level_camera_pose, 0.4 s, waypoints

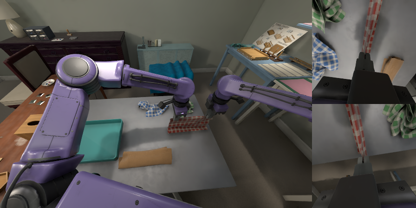R 289 467 329, 0 100 0, -9 0 100, 3. L 108 468 315, 0 100 0, 9 0 -100, 3. Base. Camera 591, 0 75 66, 100 0 0
R572617332500600500491500600003 L527617329500600500509500400003 B500500500

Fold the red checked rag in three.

R573605325500600500492500600006 L528605322500600499508499400005
